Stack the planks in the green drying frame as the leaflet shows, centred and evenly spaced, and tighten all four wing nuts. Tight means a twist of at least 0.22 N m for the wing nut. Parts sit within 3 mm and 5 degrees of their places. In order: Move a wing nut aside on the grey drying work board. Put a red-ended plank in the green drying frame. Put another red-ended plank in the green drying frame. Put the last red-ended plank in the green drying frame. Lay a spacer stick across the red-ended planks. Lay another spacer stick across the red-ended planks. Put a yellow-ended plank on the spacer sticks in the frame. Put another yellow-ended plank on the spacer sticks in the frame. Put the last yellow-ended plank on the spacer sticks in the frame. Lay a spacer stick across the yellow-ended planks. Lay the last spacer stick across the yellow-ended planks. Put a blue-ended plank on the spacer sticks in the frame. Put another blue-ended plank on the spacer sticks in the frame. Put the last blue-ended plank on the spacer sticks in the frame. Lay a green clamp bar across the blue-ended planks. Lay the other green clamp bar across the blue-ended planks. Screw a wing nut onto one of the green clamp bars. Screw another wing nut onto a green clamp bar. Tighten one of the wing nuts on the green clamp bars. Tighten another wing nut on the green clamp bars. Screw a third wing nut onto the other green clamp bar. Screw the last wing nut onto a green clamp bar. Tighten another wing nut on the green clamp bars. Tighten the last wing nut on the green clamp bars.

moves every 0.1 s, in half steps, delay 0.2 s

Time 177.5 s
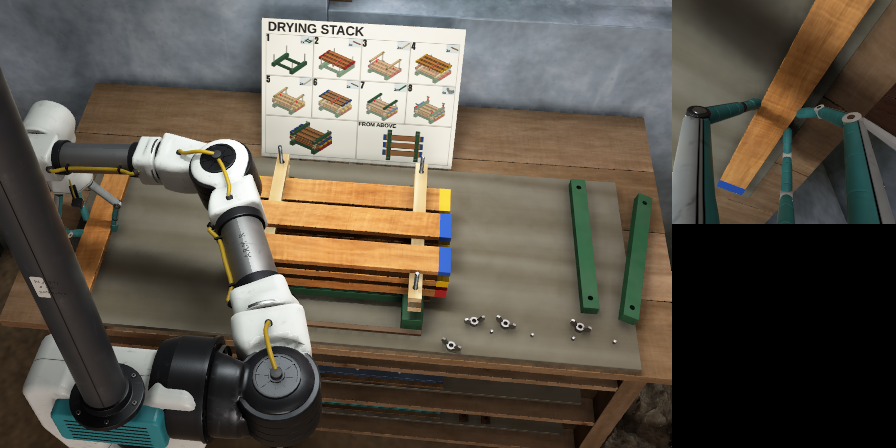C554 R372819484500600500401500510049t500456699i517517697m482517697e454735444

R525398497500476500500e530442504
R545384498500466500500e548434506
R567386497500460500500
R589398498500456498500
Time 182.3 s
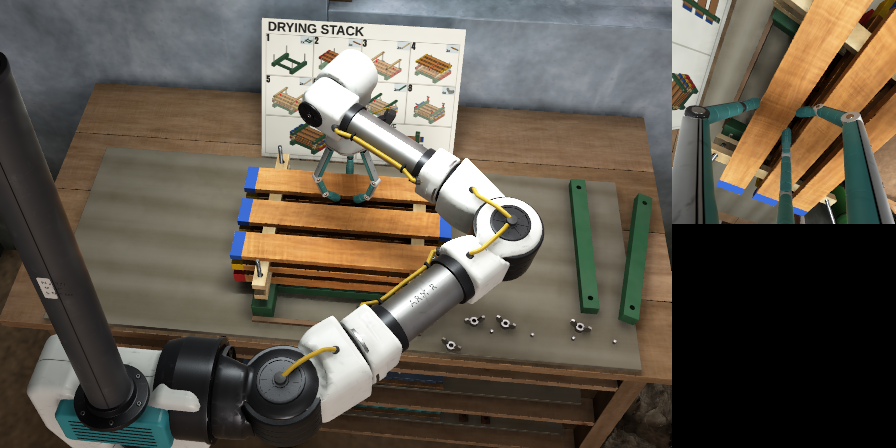C554 R503792483500600500490500401049t500454699i518515697m482515698e557728408

R496498499t500499500i500500501m500500501
R496496497i501500500m499500500
R498494498t500498500i502500500m498500500
R498486498t500499500i503500500m497500500
R498474500t500498500i503500500m496500500
R496452499t500492500i515505501m485505501
R496434497t500489500i526510501m475510501
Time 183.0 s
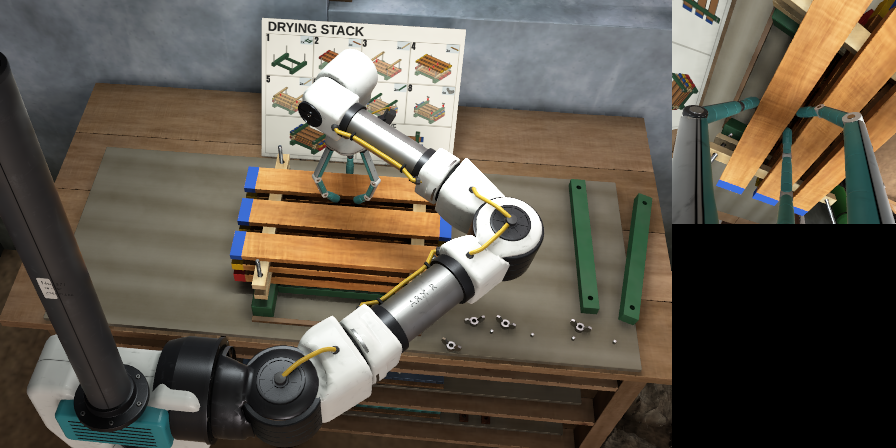C554 R503791483500600500490500401054t500451699i519518698m481517698e557728408

R498430498t500493500i520508501m480508501
R498440498t500499501
R498462498t500503500i502500500m498500500
Rt500504500
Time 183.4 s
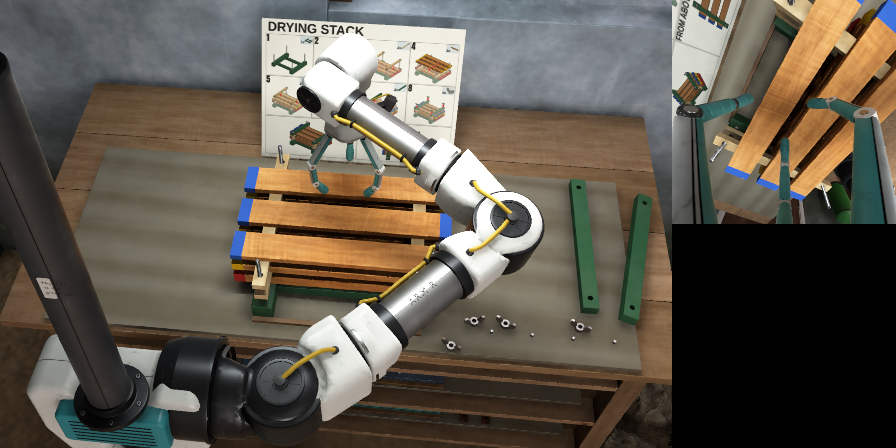C554 R503782483500600500490500401092t500441699i542526699m458526699e556725409

Rt500504500
Rt500504500
Rt500504500
B500499500
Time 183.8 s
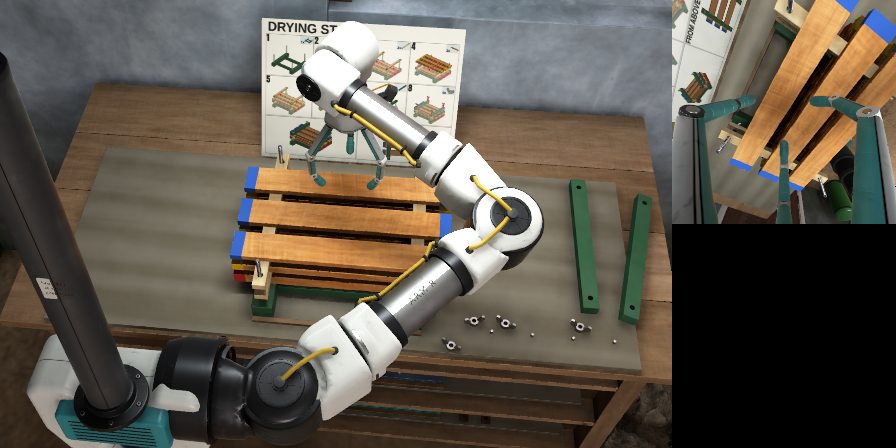C554 R503778483500600500490500401091t500445699i544526699m456526699e555723409

B503491500
B509477500
B514463501
R514502500 B517454501
